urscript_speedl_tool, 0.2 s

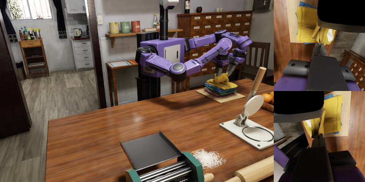R 524 373 1236, 2 95 30, 36 27 -89, 5. L 618 375 1275, -23 95 21, -36 -28 89, 5. Base. Camera 531, -2 35 93, 100 5 0

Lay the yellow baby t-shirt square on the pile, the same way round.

speedl(in_tool([-0.003, 0.033, 0.031, 0.14, -0.02, 0.03]), a=5) # right
rq_move(244) # right
speedl(in_tool([-0.003, -0.034, 0.030, -0.12, -0.01, -0.02]), a=5) # left
rq_move(255) # left
set_base([0.000, 0.000, 0.00])
